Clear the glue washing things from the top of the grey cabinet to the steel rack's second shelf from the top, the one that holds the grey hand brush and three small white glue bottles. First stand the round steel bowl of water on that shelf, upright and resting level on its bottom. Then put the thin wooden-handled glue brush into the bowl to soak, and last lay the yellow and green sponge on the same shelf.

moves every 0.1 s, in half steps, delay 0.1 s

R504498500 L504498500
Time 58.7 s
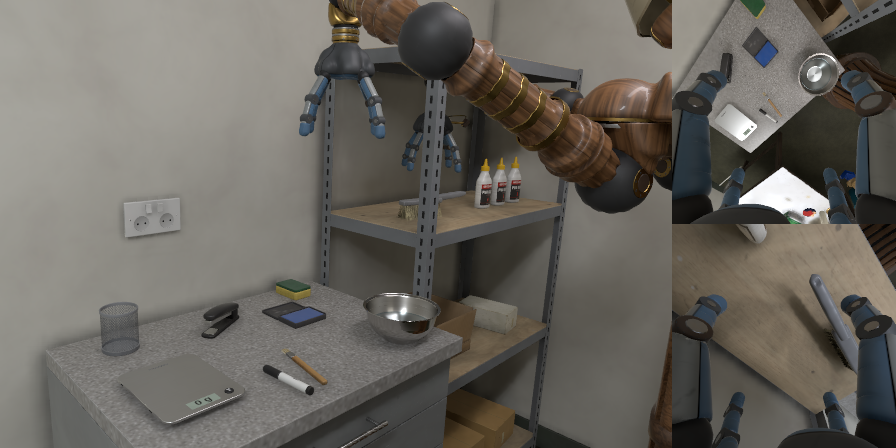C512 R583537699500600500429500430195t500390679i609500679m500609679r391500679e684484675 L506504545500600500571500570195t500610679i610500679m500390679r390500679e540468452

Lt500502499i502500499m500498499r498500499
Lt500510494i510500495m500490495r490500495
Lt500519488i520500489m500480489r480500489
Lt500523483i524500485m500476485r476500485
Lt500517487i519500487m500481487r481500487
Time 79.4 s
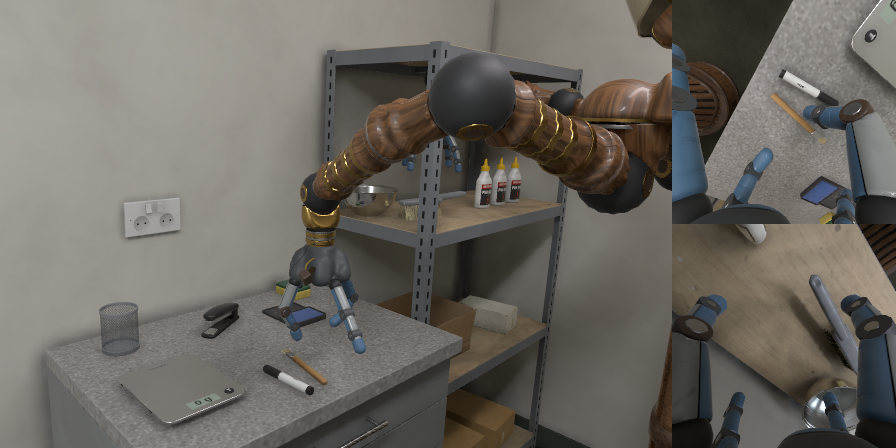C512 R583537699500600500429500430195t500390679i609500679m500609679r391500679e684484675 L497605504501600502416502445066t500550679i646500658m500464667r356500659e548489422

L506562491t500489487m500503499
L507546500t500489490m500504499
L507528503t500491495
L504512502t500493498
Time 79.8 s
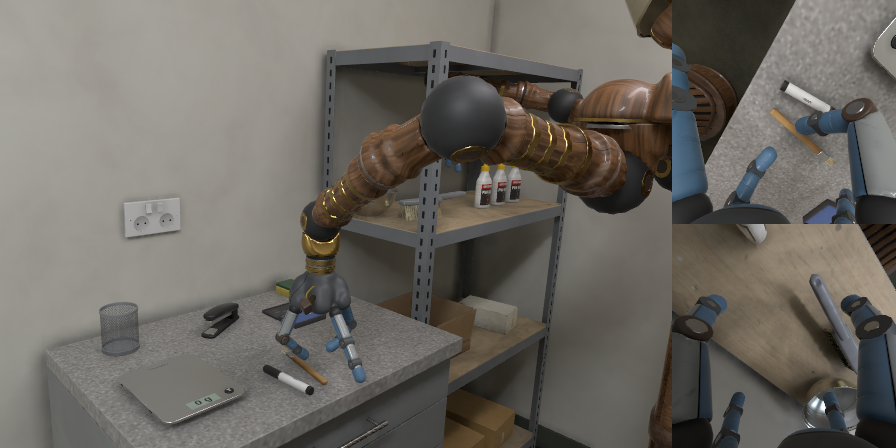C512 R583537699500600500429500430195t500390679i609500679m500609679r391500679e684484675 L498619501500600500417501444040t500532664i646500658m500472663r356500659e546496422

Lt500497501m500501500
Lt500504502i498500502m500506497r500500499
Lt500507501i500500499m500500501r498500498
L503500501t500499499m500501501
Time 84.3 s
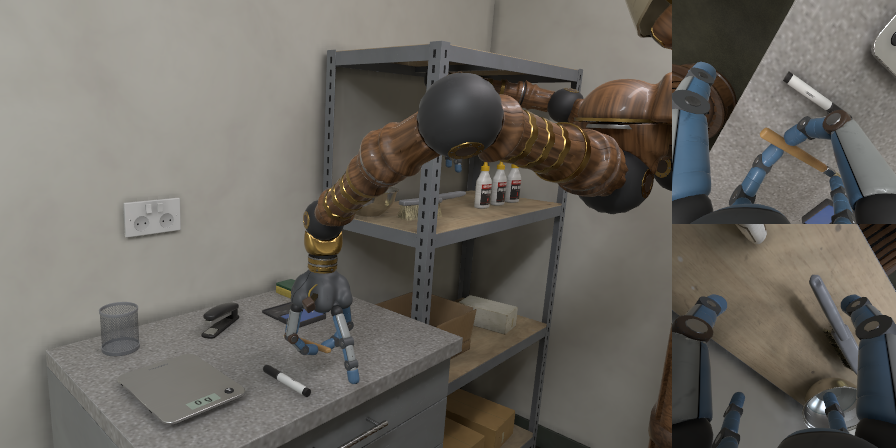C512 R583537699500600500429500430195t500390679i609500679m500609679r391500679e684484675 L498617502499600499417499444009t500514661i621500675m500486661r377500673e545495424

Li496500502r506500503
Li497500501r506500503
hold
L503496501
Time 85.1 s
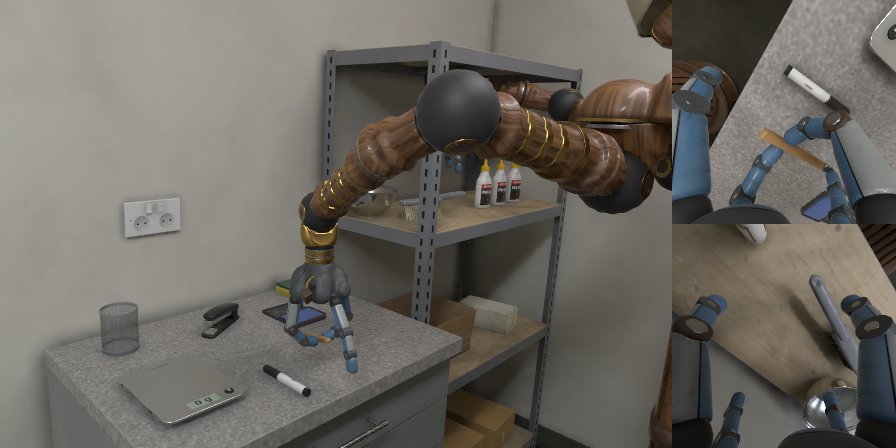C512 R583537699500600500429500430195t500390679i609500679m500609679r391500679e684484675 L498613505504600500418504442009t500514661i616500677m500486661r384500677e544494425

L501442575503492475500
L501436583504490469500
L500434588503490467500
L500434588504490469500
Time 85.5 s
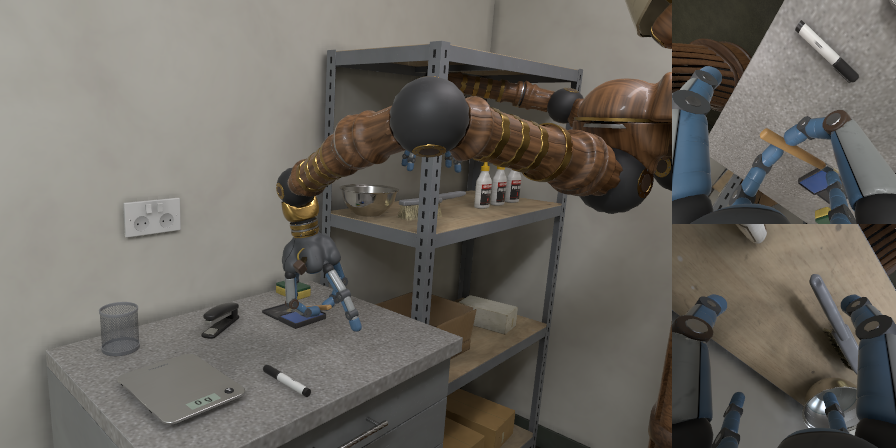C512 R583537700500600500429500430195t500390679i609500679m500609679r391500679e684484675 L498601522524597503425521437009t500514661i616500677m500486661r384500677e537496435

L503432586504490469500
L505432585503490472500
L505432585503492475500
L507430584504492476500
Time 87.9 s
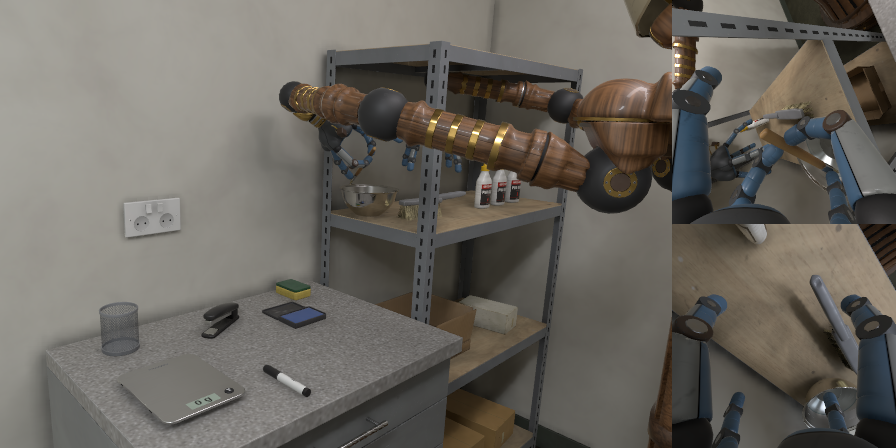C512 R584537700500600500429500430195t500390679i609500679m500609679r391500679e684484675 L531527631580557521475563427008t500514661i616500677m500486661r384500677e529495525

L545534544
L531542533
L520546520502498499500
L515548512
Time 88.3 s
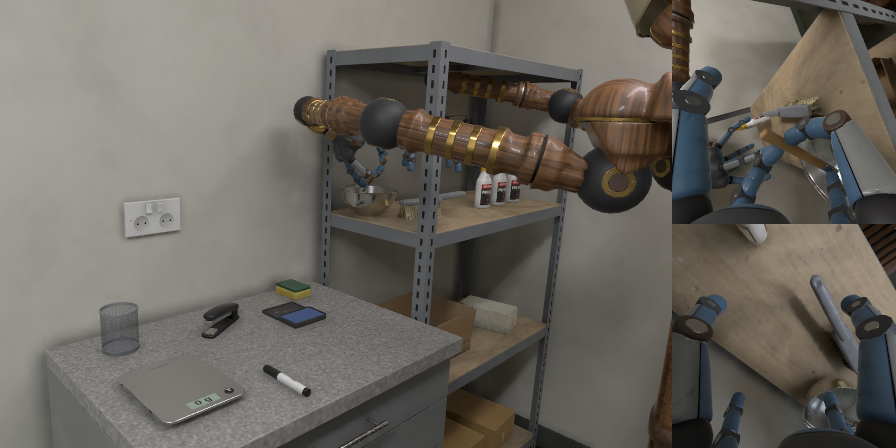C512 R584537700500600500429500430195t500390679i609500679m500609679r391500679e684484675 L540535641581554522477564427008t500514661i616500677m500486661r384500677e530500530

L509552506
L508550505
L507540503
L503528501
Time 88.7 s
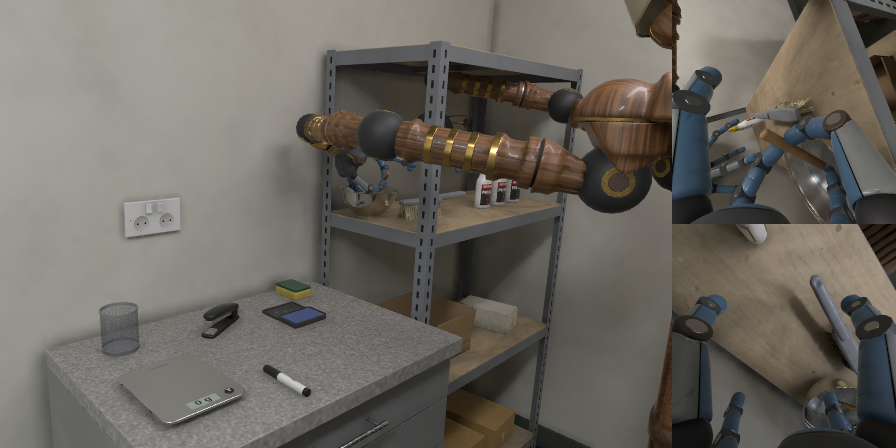C512 R583537700500600500429500430195t500390679i609500679m500609679r391500679e684484675 L541547643581554523478565427008t500514661i616500677m500486661r384500677e529506531

L502514499
hold
hold
hold
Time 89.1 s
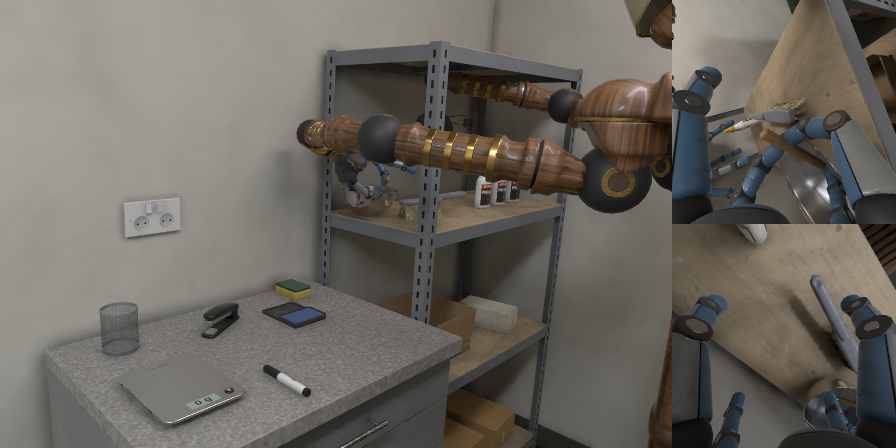C512 R584537700500600500429500430195t500390679i609500679m500609679r391500679e684484675 L541549644581554523478565427008t500514661i616500677m500486661r384500677e529508532

hold
hold
L501500494
hold
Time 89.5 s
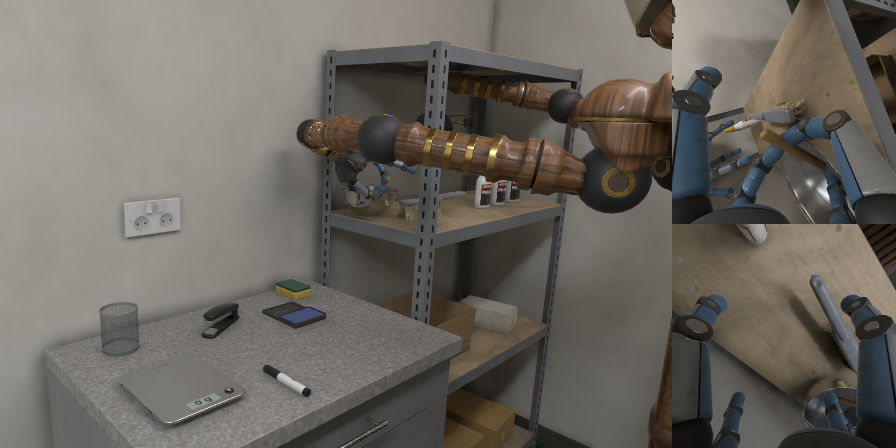C512 R584537700500600500429500430195t500390679i609500679m500609679r391500679e684484675 L541549644581554523478565427008t500514661i616500677m500486661r384500677e529508531

L502498496
hold
hold
Lm500509494
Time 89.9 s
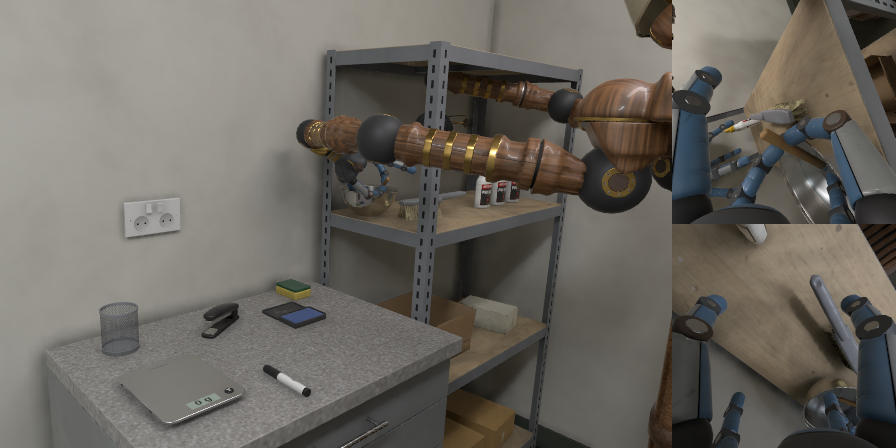C512 R583537700500600500429500430195t500390679i609500679m500609679r391500679e684484675 L541550643581554523478565427008t500514661i616500677m500486661r384500677e529508531

Lt500498498i508500496m500504496r493500496
Lt500506500i517500491m500495500r481500489
Lt500512502i523500486m500488502r479500488
Lt500512502m500487503r483500489
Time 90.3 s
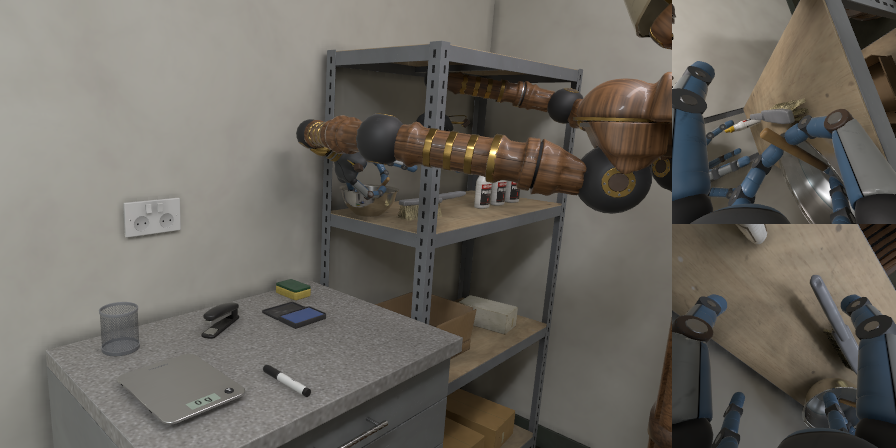C512 R584537700500600500429500430195t500390679i609500679m500609679r391500679e684484675 L541550643581554523478565427014t500517661i627500671m500484660r372500671e529508531

Li514500490m500491502r486500490
Lt500502500i509500493r491500492
hold
L503496498
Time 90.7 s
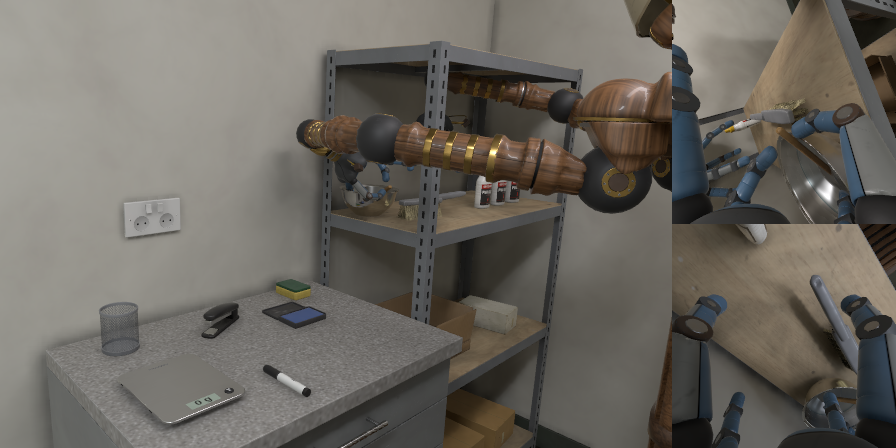C512 R584537700500600500429500430195t500390679i609500679m500609679r391500679e684484675 L541550643581554523478565427035t500527663i645500658m500473663r356500659e529508531

L502488496i502500498m500501500
L498476494
L495460489
L491446482
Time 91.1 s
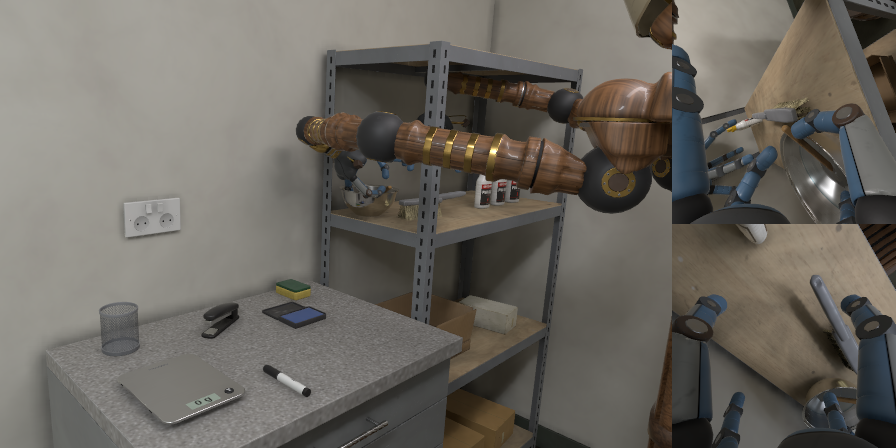C512 R583537700500600500429500430195t500390679i609500679m500609679r391500679e684484675 L541546643581554523478565427034t500527663i643500660m500473663r354500657e529507531

L480440473499502503500
L472440464500504504500
L466450455503506508500
L464466445502508511500e503474493
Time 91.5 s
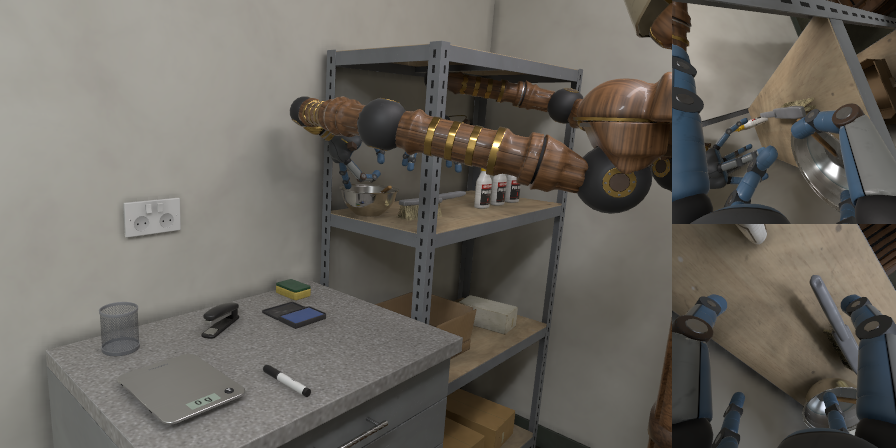C512 R584537700500600500429500430195t500390679i609500679m500609679r391500679e684484675 L535534637580556522475565428033t500527663i643500660m500474663r354500657e529501529

L468488435504514517500e500474486
L470508429505518523500
L468522421505520526500
L466530417504522528500
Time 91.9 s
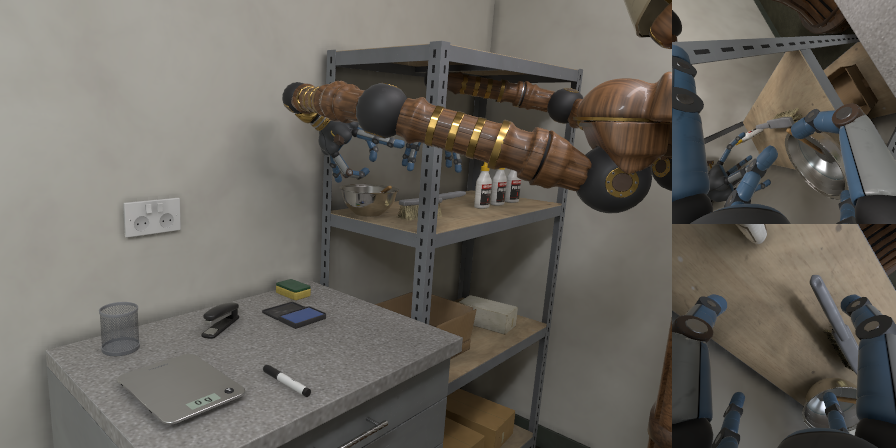C512 R583537700500600500429500430195t500390679i609500679m500609679r391500679e684484675 L527533622573566516458562434033t500527663i643500660m500474663r354500657e528494520

L460536423505522530500
L455540431505522530500
L452542445503520527500
L457538459502516522500
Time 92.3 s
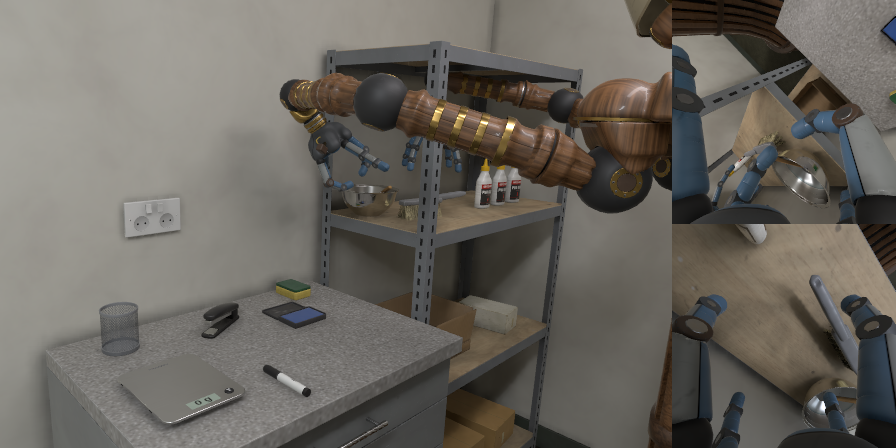C512 R583537699500600500429500430195t500390679i609500679m500609679r391500679e684484675 L517542606559580509436554445033t500527663i643500660m500474663r354500657e526490508

L468528473502512518500
L481516486500508512500
L494506494
L501500497
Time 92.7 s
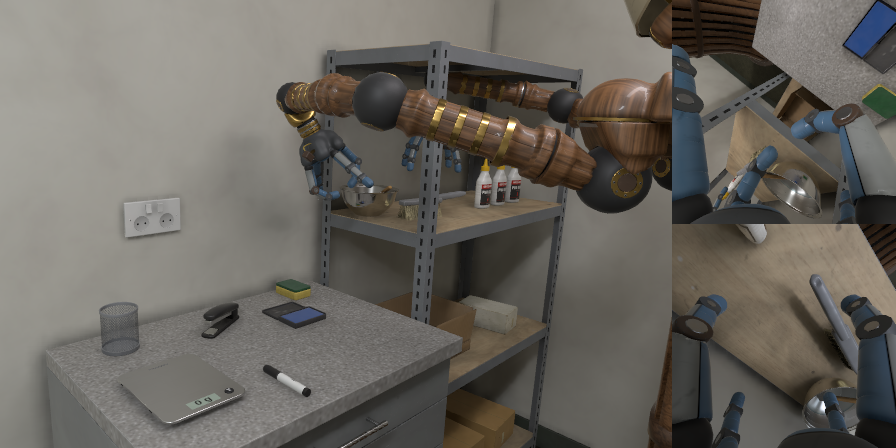C512 R583537700500600500429500430195t500390679i609500679m500609679r391500679e684484675 L510548601552585506427548451033t500527663i643500660m500474663r354500657e526489505

hold
hold
hold
hold
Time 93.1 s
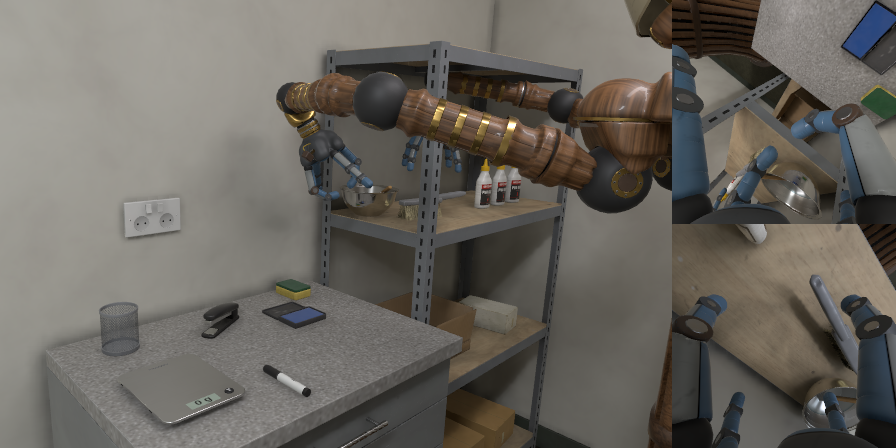C512 R583537700500600500429500430195t500390679i609500679m500609679r391500679e684484675 L510549601551586506427547451033t500527663i643500660m500474663r354500657e526489505

L504498500
L506498501
hold
hold
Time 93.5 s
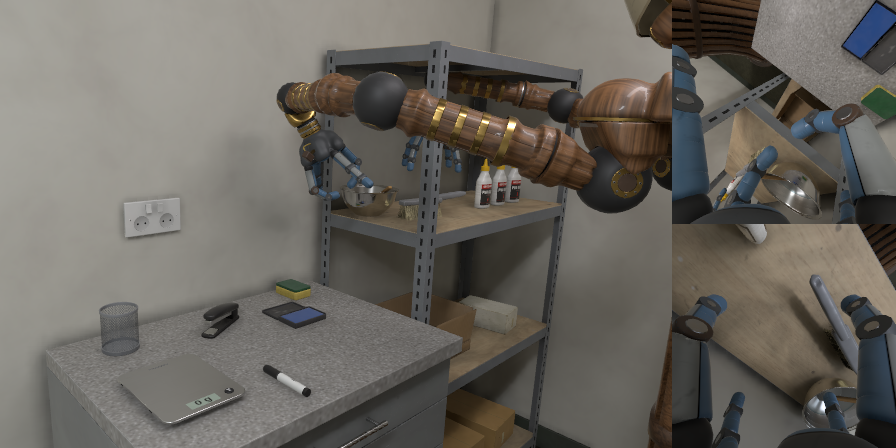C512 R583537700500600500429500430195t500390679i609500679m500609679r391500679e684484675 L510549601551586506427547451033t500527663i643500660m500474663r354500657e526489505

hold
hold
hold
Lt500504504i501500499m500495504r502500502
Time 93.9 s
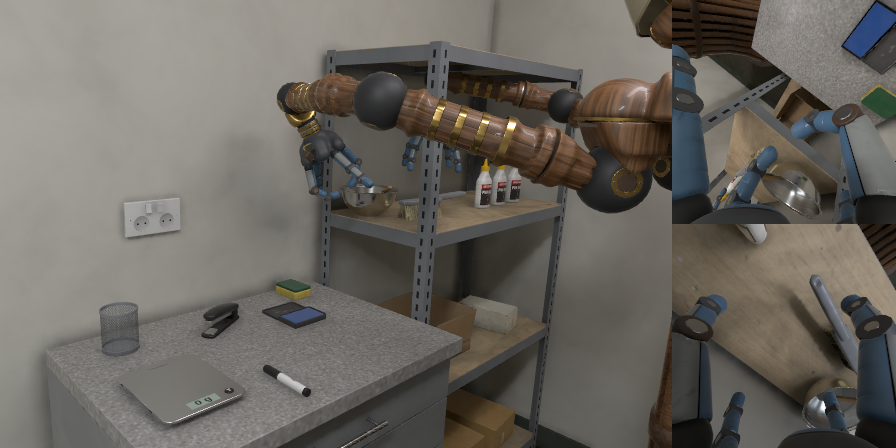C512 R583537700500600500429500430195t500390679i609500679m500609679r391500679e684484675 L510549601551586506427547451033t500527663i643500660m500474663r354500657e526489506

Lt500523514i492500506m500476514r511500509
Lt500550519i479500514m500451519r524500516
Lt500564512i472500515m500431512r531500518
Lt500553502i479500509m500440501r525500513
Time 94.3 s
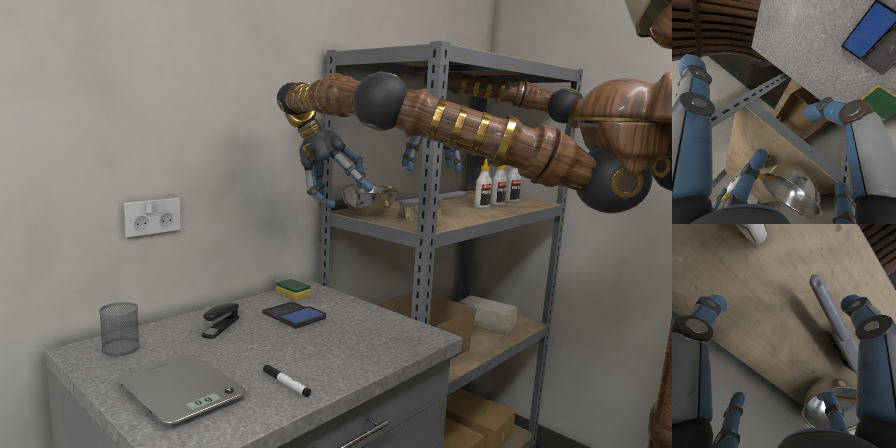C512 R583537700500600500429500430195t500390679i609500679m500609679r391500679e684484675 L510549601551586506427547451104t500563681i627500673m500440681r370500669e526489506

Lt500534497m500463496
Lt500517497i496500501
Lt500507498
hold
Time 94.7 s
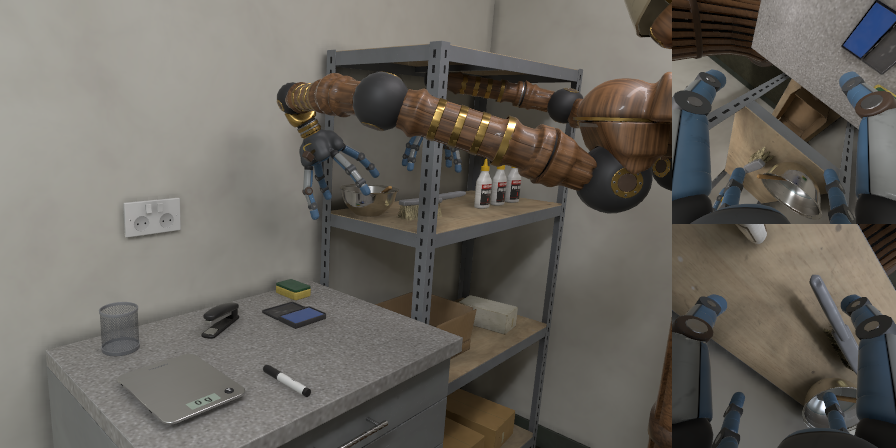C512 R583537700500600500429500430195t500390679i609500679m500609679r391500679e684484675 L510549601551586506427547451195t500609679i610500679m500391679r389500678e526489506

hold
hold
hold
hold
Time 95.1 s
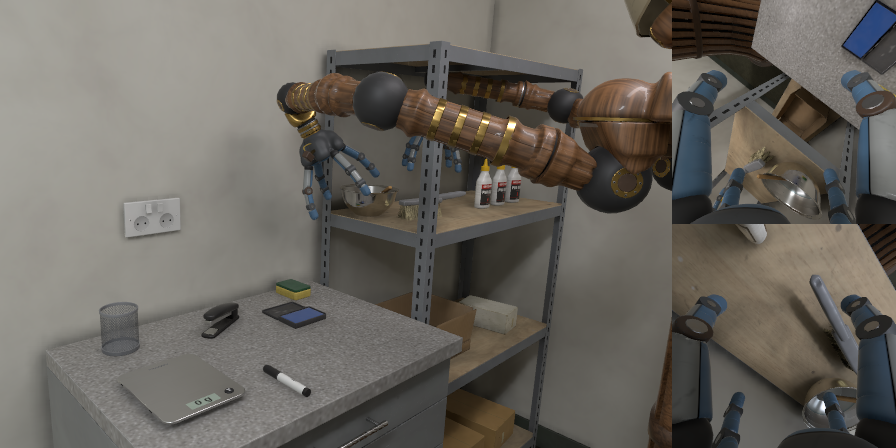C512 R583537700500600500429500430195t500390679i609500679m500609679r391500679e684484675 L510549601551586506427547451195t500610679i610500679m500390679r389500679e526489506

hold
hold
hold
hold
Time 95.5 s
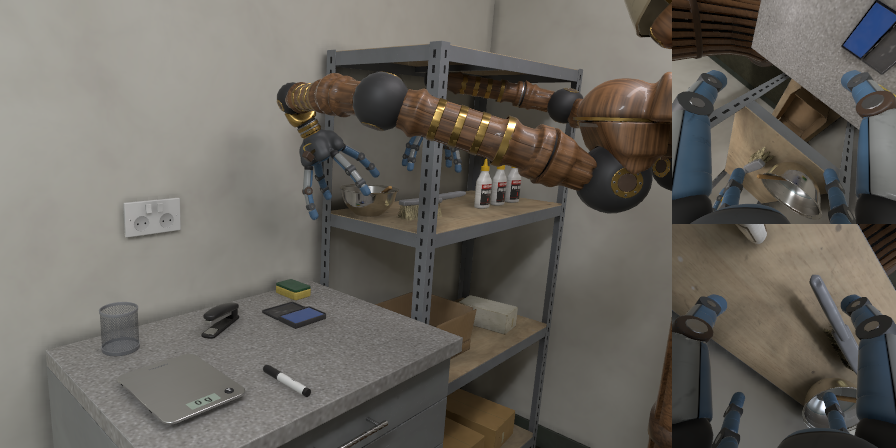C512 R583537700500600500429500430195t500390679i609500679m500609679r391500679e684484675 L510549601551586506427547451195t500610679i610500679m500390679r389500679e526489506

hold
hold
hold
hold
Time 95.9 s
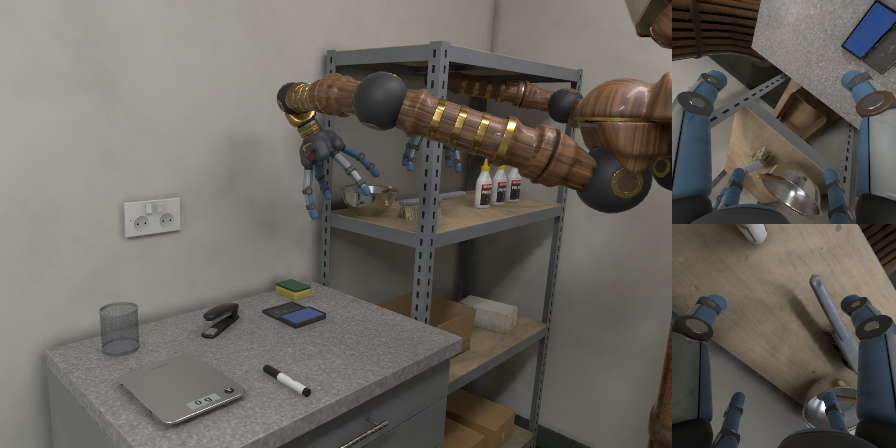C512 R583537700500600500429500430195t500390679i609500679m500609679r391500679e684484675 L510549601551586506427547451195t500610679i610500679m500390679r389500679e526489506

L498506501502502503500t500497500i498500499m500502499r503500500
L492516505503506508500t500491500i492500499m500508499r509500500
L484532513503510512500t500488500i489500500m500512500r512500500
L477546520505512518500t500490500i488500500m500512500r512500500
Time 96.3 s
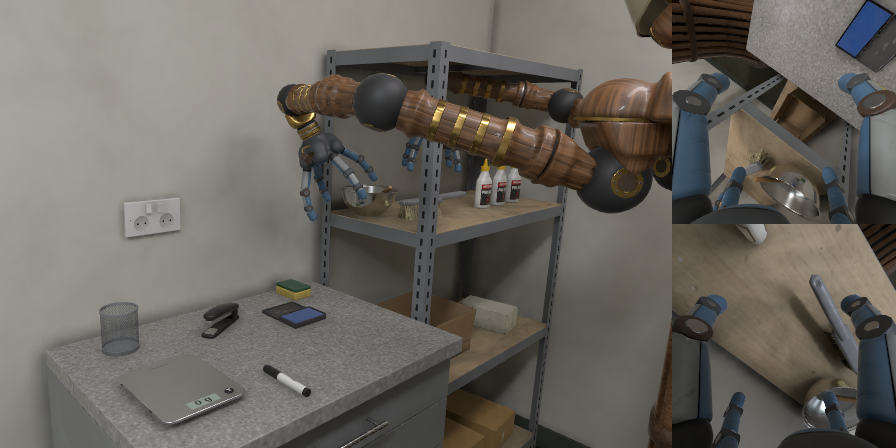C512 R583537699500600500429500430195t500390679i609500679m500609679r391500679e684484675 L508551602548587505423545454187t500603679i604500679m500396679r396500679e526490506

L470560524505516523500t500493500i488500500m500512500r512500500
L464566526506518527500t500495500i489500500m500512500r512500500
L462570527505520530500t500495500i488500500m500512500r512500500
L462568527505520530500t500494500i488500500m500512500r512500500
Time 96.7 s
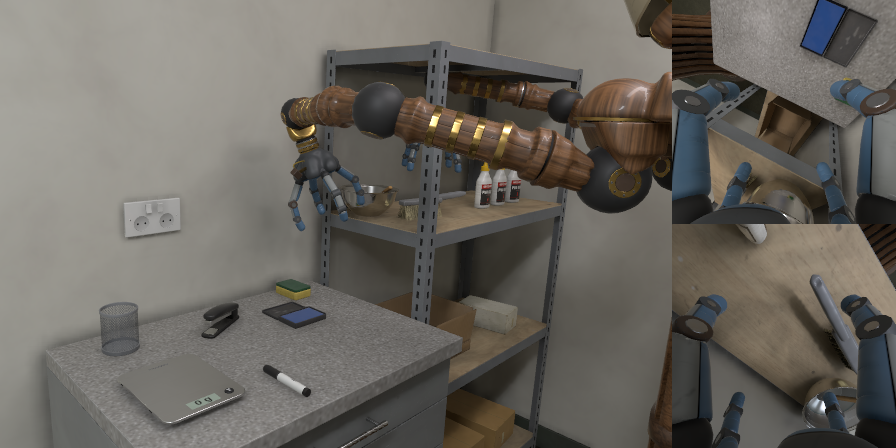C512 R583537700500600500429500430195t500390679i609500679m500609679r391500679e684484675 L500565608534594504412533466162t500593679i589500679m500412679r411500679e526494512

L462570527507520529500t500493500i488500500m500512500r512500500
L462570527508520531500t500492500i488500500m500512500r512500500
L463570524508520531500t500491500i488500500m500512500r512500500
L464570526507518529500t500490500i495500500m500505500r505500500
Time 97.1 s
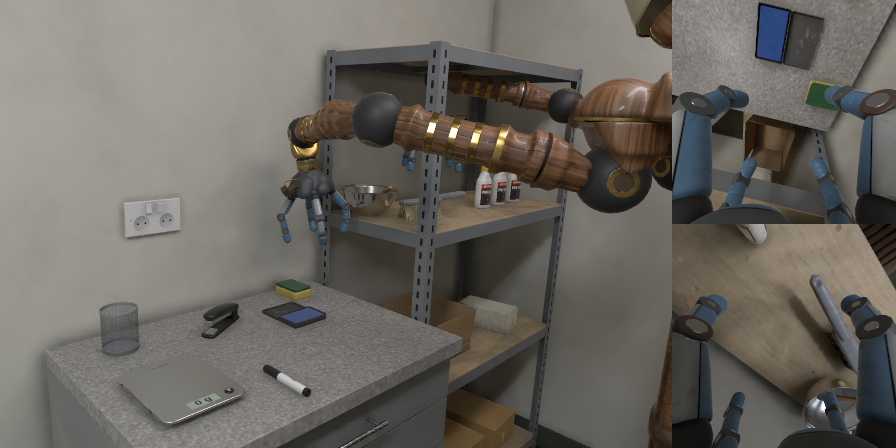C512 R583537700500600500429500430195t500390679i609500679m500609679r391500679e684484675 L490581614514599504403515482138t500584679i575500679m500426679r426500679e526498516

L462574527507518529500t500490500i495500500m500504500r504500500
L462574529507518526500t500490500m500502500r502500500
L466568529506514520500t500501500
L474562526505508516500t500498500i492500500m500508500r508500500
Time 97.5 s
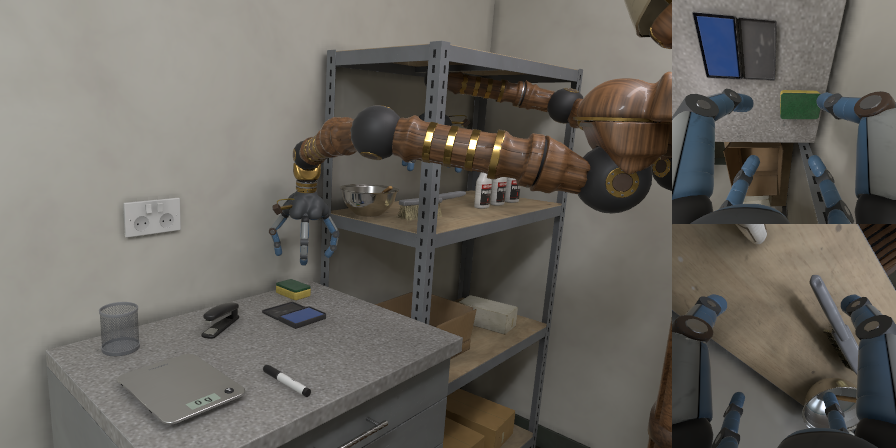C512 R583537700500600500429500430195t500390679i609500679m500609679r391500679e684484675 L481598621497600508400497496121t500572679i569500679m500431679r431500679e525504520

L477556524503504512500t500498500i499500500m500501500r501500500
L482550524t500495500i501500500
L488536518t500499500i501500500m500499500r499500500
L494522509t500497500i502500500m500498500r498500500
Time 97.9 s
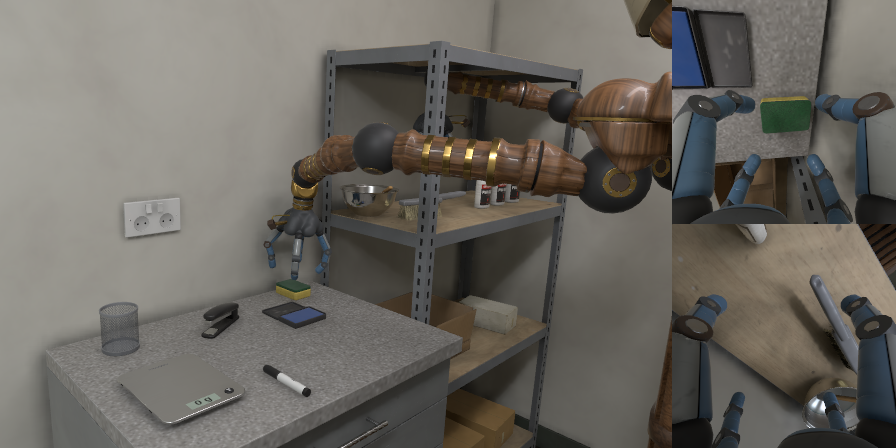C512 R583537700500600500429500430195t500390679i609500679m500609679r391500679e684484675 L476610626492599509400492499116t500570679i566500679m500434679r433500679e527513527

L498508501t500498500r499500500
L502500499
hold
hold
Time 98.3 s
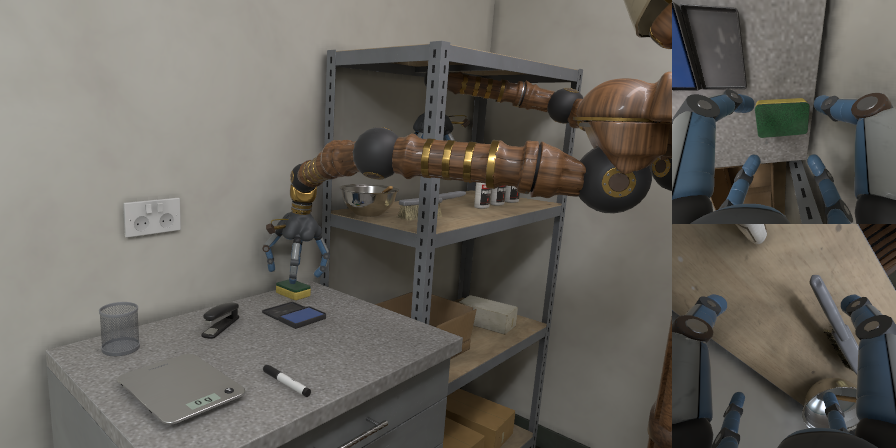C512 R583537700500600500429500430195t500390679i609500679m500609679r391500679e684484675 L475612627491599509400491499116t500568679i567500679m500433679r433500679e527516529

hold
hold
hold
L500504500t500499500i498500500m500501500r501500500
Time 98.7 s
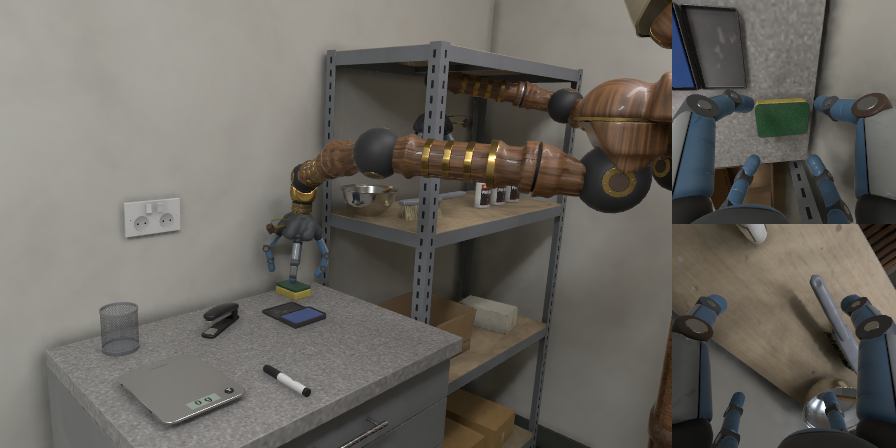C512 R583537700500600500429500430195t500390679i609500679m500609679r391500679e684484675 L475612627491599509400491499116t500568679i567500679m500432679r433500679e527516529

L498514501500502500500t500495499i493500499m500506499r506500499
L499530503t500498500i498500500m500502500r502500500
L498542504500502500500t500497500i497500500m500503500r503500500
L499546503t500500501i501500500m500499500r499500500
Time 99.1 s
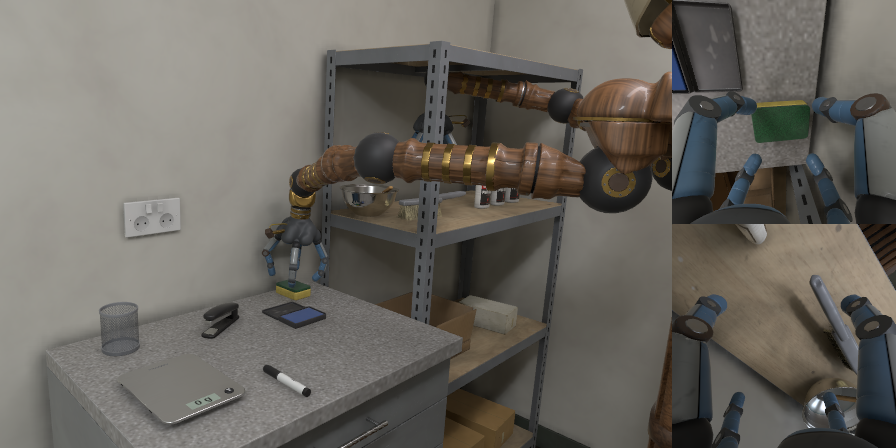C512 R584537700500600500429500430195t500390679i609500679m500609679r391500679e684484675 L474617628491599509400491500110t500565679i564500679m500436678r436500678e528518531

L498540501i501500500
L502530499m500499500r499500500
L502518499
L503508498t500500499
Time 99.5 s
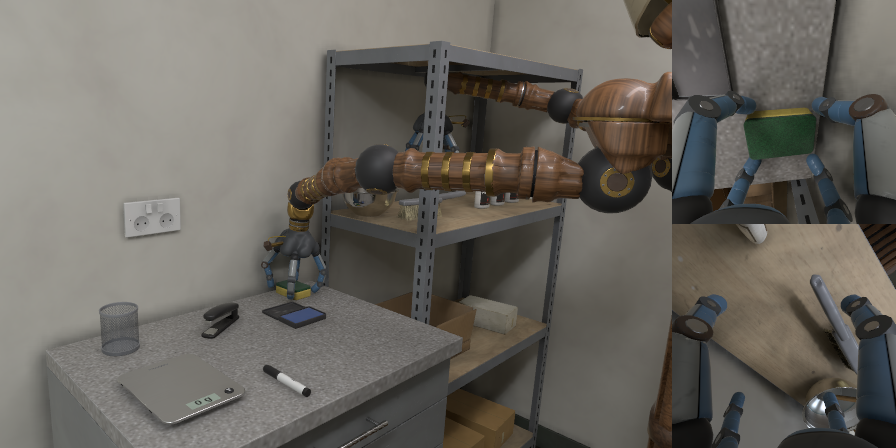C512 R583537700500600500429500430195t500390679i609500679m500609679r391500679e684484675 L474625629492599509400492500110t500565679i564500679m500435678r435500678e529525534

hold
hold
Lt500497500i497500500m500502500r502500500
Lt500491500i492500500m500508500r508500500
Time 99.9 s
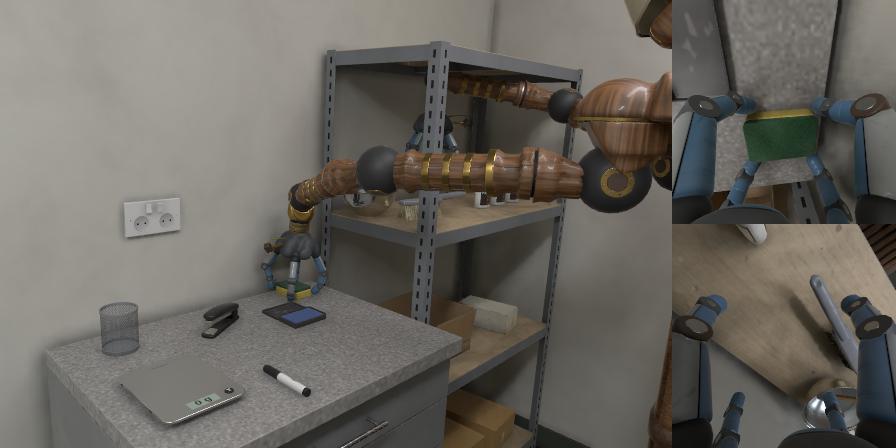C512 R584537700500600500429500430195t500390679i609500679m500609679r391500679e684484675 L474626629491599509400491500110t500565679i564500679m500435678r435500679e529525534

Lt500488500i488500500m500512500r512500500
Lt500488500i488500500m500511500r512500500
Lt500488500i488500500m500511500r512500500
Lt500489500i488500500m500512500r512500500
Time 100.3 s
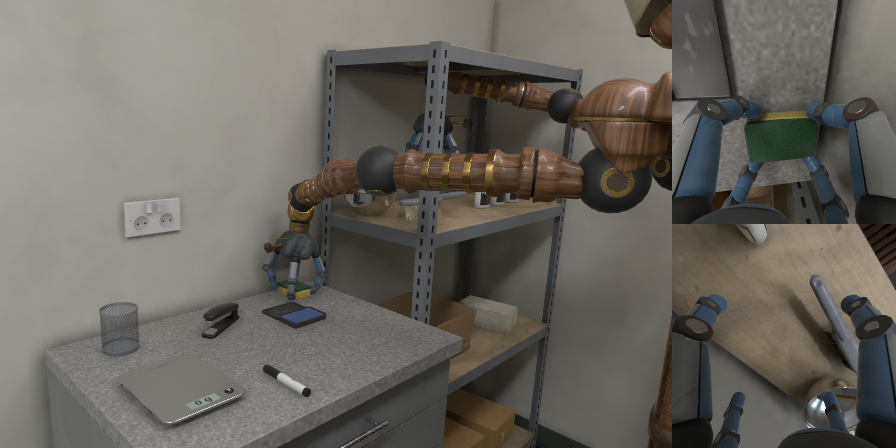C512 R583537700500600500429500430195t500390679i609500679m500609679r391500679e684484675 L474626629491599509400491500088t500552679i554500679m500445679r446500679e529525534

Lt500495500i494500500m500512500r506500500
Lt500499499i493500499m500506499r506500499
Lt500496499i495499499
Lt500492498i490499497m501508497r509500497
